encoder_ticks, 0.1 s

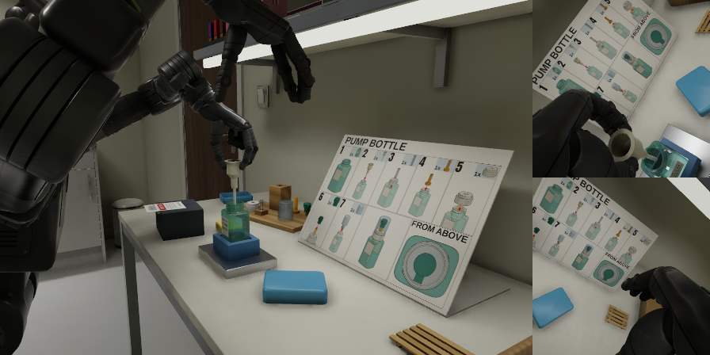R joints 156 68 -92 104 -79 103 -143, 394 -348 360, 0 0 -100, 100 0 0, 96, tips 15 -12 123, 21 106 124, 4 106 125, -13 107 122, -28 104 102. L joints 124 12 -83 103 81 -82 70, 442 -89 220, 2 -2 -100, -91 42 -3, 24, tips 15 -26 124, 24 -65 125, 6 -65 125, -10 -42 56, -22 -42 51. Torso joints 182. Base. Camera 175 -870 347, 39 90 -19, 92 -40 -1
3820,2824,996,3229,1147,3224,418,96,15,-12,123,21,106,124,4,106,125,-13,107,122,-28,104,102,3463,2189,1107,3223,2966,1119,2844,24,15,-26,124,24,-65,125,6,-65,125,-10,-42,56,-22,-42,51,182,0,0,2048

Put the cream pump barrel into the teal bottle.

3820,2824,997,3229,1147,3224,418,96,15,-12,123,21,106,124,4,106,125,-13,107,122,-28,104,102,3427,2193,1080,3258,2919,1137,2877,10,16,-36,122,23,-60,123,6,-61,123,-10,-42,56,-22,-42,51,182,0,0,2048
